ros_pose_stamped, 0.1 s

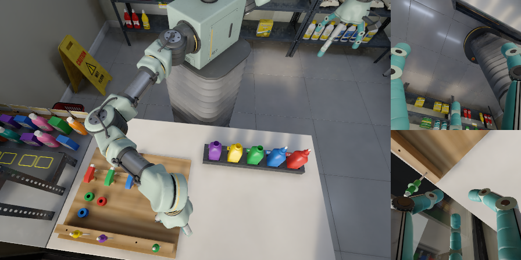R 453 -600 216, 14 -11 -98, 63 78 0, 46, tips 0 -31 147, 27 16 147, -27 15 146. L 451 199 416, 0 0 -100, 0 -100 0, 142, tips 0 82 147, 71 -41 147, -71 -41 147. Base. Camera 526 -591 879, -34 34 -88, 72 69 -1
right_pose: {position: {x: 0.4533, y: -0.5998, z: 0.2164}, orientation: {x: 0.333, y: 0.939, z: -0.027, w: 0.083}}
right_gripper: {position: 0.0456}
right_thumb: {thumb_x: 0.0000, thumb_y: -0.0308, thumb_z: 0.1466}
right_index: {index_x: 0.0268, index_y: 0.0155, index_z: 0.1467}
right_middle: {middle_x: -0.0267, middle_y: 0.0151, middle_z: 0.1462}
left_pose: {position: {x: 0.4509, y: 0.1986, z: 0.4161}, orientation: {x: -1.000, y: 0.000, z: 0.001, w: 0.001}}
left_gripper: {position: 0.1421}
left_thumb: {thumb_x: 0.0000, thumb_y: 0.0820, thumb_z: 0.1466}
left_index: {index_x: 0.0711, index_y: -0.0411, index_z: 0.1465}
left_middle: {middle_x: -0.0711, middle_y: -0.0410, middle_z: 0.1465}
base: {forward: 0.0000, left: 0.0000, turn_left: 0.000}

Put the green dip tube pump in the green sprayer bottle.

right_pose: {position: {x: 0.4512, y: -0.6797, z: 0.2124}, orientation: {x: 0.398, y: 0.914, z: -0.031, w: 0.066}}
right_thumb: {thumb_x: 0.0000, thumb_y: -0.0304, thumb_z: 0.1465}
right_index: {index_x: 0.0264, index_y: 0.0159, index_z: 0.1466}
right_middle: {middle_x: -0.0269, middle_y: 0.0150, middle_z: 0.1461}
left_pose: {position: {x: 0.4508, y: 0.1987, z: 0.4162}, orientation: {x: -1.000, y: 0.000, z: 0.000, w: 0.000}}
